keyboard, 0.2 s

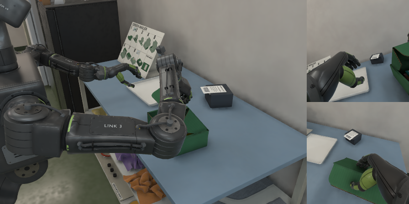R 57 494 940, -35 87 35, 89 20 40, 57, tips 16 12 125, 21 83 125, 4 85 126, -13 87 121, -27 82 109. L -101 505 1133, 68 72 11, -60 63 -49, 36, tips 15 -21 125, 21 -72 126, 4 -72 125, -12 -73 122, -27 -75 109. Base. Camera 1437, -2 48 88, 100 3 0

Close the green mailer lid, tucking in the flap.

R> a3 f6 s4 i3 l5 x20 thumb 0 2 -1 index 0 -1 0 middle 0 -3 -1 ring 0 -1 0
